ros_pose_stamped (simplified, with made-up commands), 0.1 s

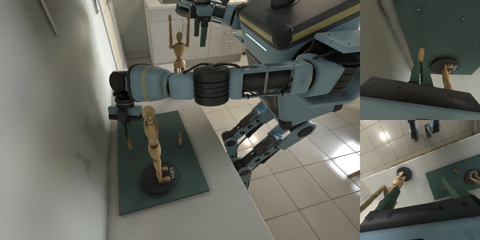R 349 -111 371, 0 0 -100, 0 100 0, 110. L 672 169 120, 9 40 -91, -98 21 -1, 5. Base. Camera 530 634 629, -9 -72 -69, -99 13 0
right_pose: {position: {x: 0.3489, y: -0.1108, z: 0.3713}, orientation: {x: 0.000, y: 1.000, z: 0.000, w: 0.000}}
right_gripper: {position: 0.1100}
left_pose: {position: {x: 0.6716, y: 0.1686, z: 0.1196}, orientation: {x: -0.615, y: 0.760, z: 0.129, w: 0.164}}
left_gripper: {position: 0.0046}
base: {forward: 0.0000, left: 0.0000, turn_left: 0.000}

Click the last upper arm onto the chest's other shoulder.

right_pose: {position: {x: 0.3487, y: -0.1106, z: 0.3713}, orientation: {x: 0.000, y: 1.000, z: 0.000, w: 0.000}}
left_pose: {position: {x: 0.6641, y: 0.1644, z: 0.1638}, orientation: {x: -0.560, y: 0.802, z: 0.119, w: 0.171}}
left_gripper: {position: 0.0000}
